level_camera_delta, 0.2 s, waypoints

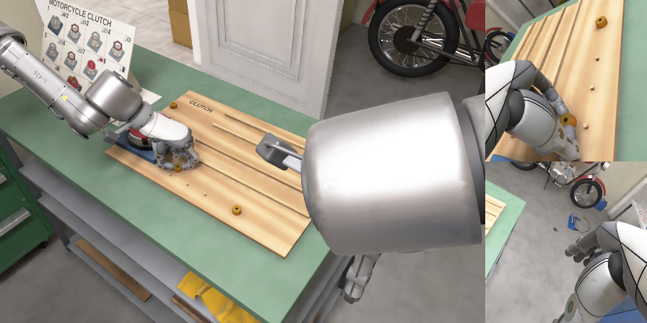R 144 355 219, 0 100 0, 76 0 65, 104, tips 9 -10 133, 25 112 135, 7 113 135, -11 113 131. L -165 646 626, 0 100 0, -100 0 -1, 4, tips 17 -36 122, 18 -67 123, 7 -47 75, -11 -43 66. Camera 659, -1 71 71, 100 2 0

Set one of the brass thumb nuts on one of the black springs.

R500500500500500500500 L500500500500500500496t500493498i501507497m500500497r500500497
